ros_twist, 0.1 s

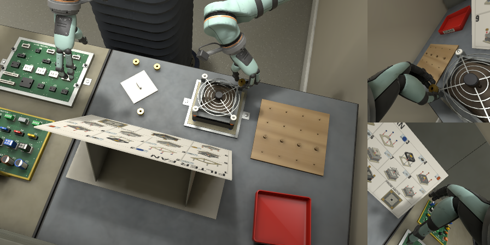R 462 15 244, 0 0 -100, 100 0 0, 81, tips 13 -10 103, 18 89 104, 3 90 105. L 339 406 99, 0 0 -100, -31 -95 0, 16, tips 12 -24 105, 21 -52 105, 5 -54 106. Base. Camera 843 374 933, -38 -10 -92, -25 97 0

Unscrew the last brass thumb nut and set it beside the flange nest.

right_twist: {linear: {x: 0.000, y: 0.000, z: 0.000}, angular: {x: 0.00, y: 0.00, z: 0.00}}
right_gripper: {position: 0.081}
right_thumb: {thumb_x: 0.000, thumb_y: 0.000, thumb_z: 0.000}
right_index: {index_x: 0.000, index_y: 0.000, index_z: 0.000}
right_middle: {middle_x: 0.000, middle_y: 0.000, middle_z: 0.000}
left_twist: {linear: {x: 0.003, y: -0.011, z: 0.002}, angular: {x: -0.04, y: -0.06, z: 0.57}}
left_gripper: {position: 0.019}
left_thumb: {thumb_x: 0.007, thumb_y: 0.016, thumb_z: -0.001}
left_index: {index_x: 0.000, index_y: 0.000, index_z: 0.000}
left_middle: {middle_x: 0.000, middle_y: -0.014, middle_z: 0.002}
cmd_vel: {linear: {x: 0.000, y: 0.000}, angular: {z: 0.00}}
